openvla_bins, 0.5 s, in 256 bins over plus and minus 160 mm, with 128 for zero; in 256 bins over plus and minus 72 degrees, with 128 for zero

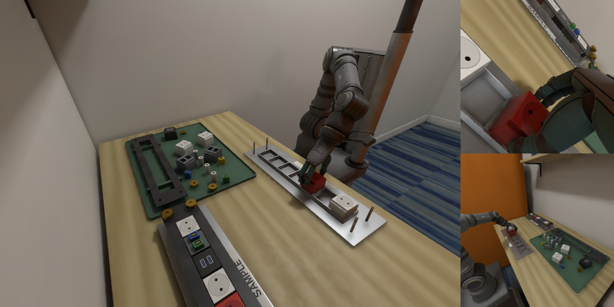R 236 72 605, 3 83 56, -85 31 -42, 48, tips 13 6 105, 18 67 105, 3 67 105. Base. Camera 453, -3 -83 -55

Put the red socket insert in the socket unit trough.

128 119 121 128 128 128 195 128 121 128 128 137 128 128 136 128 128 128 128
